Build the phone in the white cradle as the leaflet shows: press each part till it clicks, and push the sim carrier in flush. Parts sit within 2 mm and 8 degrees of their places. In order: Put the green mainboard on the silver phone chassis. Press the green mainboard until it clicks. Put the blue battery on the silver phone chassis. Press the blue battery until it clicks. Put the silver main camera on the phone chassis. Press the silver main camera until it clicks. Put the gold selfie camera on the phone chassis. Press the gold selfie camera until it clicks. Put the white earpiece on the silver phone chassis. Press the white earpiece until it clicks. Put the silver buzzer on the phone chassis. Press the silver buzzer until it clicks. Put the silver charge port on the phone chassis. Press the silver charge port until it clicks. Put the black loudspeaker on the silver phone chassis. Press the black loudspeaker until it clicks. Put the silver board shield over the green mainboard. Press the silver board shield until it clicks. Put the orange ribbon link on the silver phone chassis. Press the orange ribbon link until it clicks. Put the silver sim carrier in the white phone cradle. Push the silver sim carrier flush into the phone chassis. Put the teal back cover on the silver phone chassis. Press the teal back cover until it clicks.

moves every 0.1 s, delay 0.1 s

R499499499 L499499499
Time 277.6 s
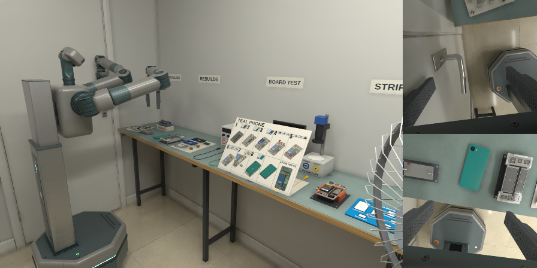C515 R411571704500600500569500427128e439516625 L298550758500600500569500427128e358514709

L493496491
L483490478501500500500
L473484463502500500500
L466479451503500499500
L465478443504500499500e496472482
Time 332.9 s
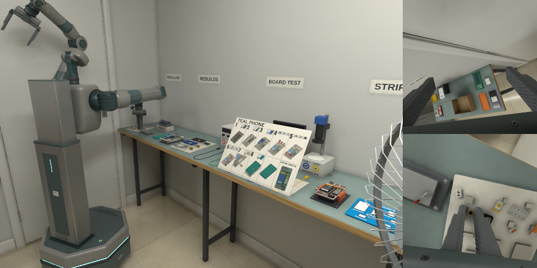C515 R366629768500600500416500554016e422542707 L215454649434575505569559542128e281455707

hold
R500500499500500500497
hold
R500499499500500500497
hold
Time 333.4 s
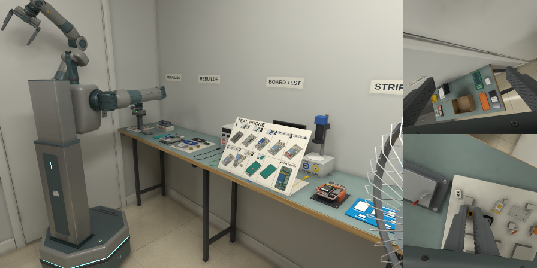C515 R366629768500600500416500554010e422543707 L215454649434575505569559542128e281455707

R499499499500500500497
hold
R499499499
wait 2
R500490499
R501481498500499500500
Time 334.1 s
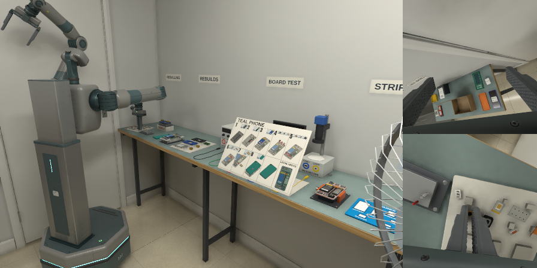C515 R366629768500600500416500554008e421542707 L215454649434575505569559542128e281455707

R508469493500494500500
R517461485500488500500
R529454477501483500500
R538453470500481500500
R547461463500480500500
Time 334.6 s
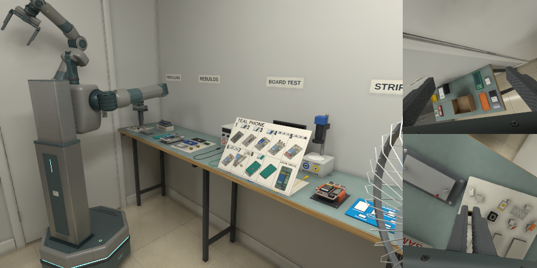C515 R374615763500600501409500541008e429534700 L215454649434575505569559542128e281455707

R553473458499480500500e545486452
R558484454499480500500e546492447
R560491452499480500500e546497442
R561493452500480500500e544501439
R561495452500480500500e541504437
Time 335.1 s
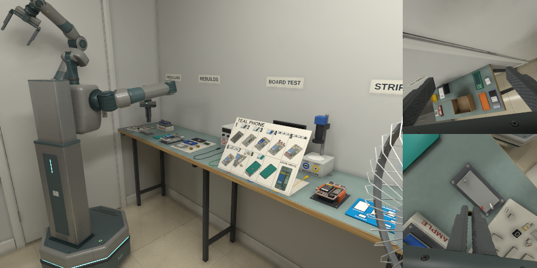C515 R396608746500600501401500515008e447531679 L215454648433575505569559542128e281456707

R561496452500480500500e537505436
R560498452499480499500
R560499452499480499500
R560500452499480499500
R561502452499480500500
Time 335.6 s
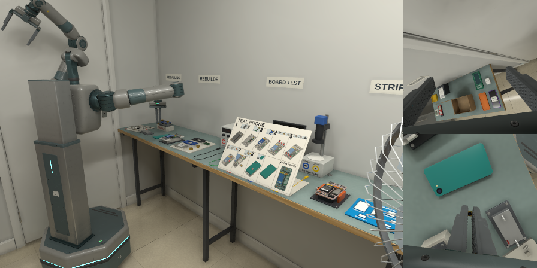C515 R420607728500600500401500488008e460534653 L215453648433574505569559542128e281456707

R561503452500480500500e518509433
R561505452500480500500e514510435
R560506452500480499500
R558512453499480499500
R556517455499479499500
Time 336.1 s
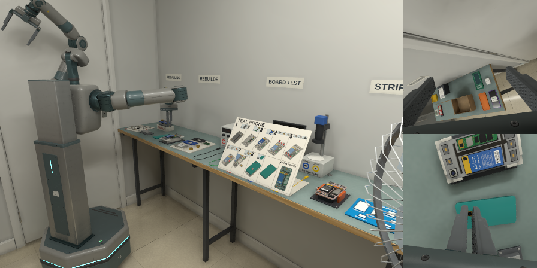C515 R443610710500600501407500462008e466538628 L215453648433574505569559542128e281456707

R550520461500479499500
R541521468500480500500
R526519479500480499500
R513516488500481499500
R504511495500486499500
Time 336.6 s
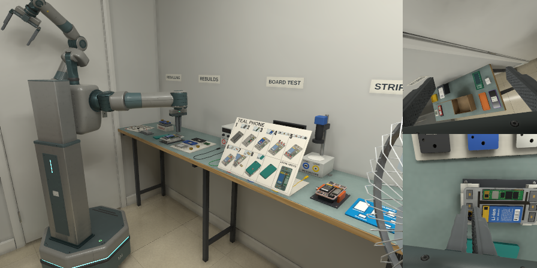C515 R458618698500600500421500439008e467543614 L215453648433574505569559542128e281456707

hold
hold
R499499499500499500500
hold
hold
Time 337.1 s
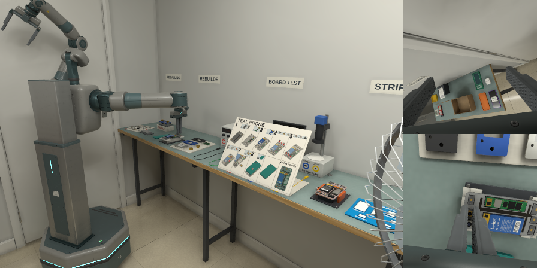C515 R459619698500600500426500433008e467544613 L215453648433574505569559542128e281456707

R499502500
R499505500
R499507500
R499507499
hold
hold
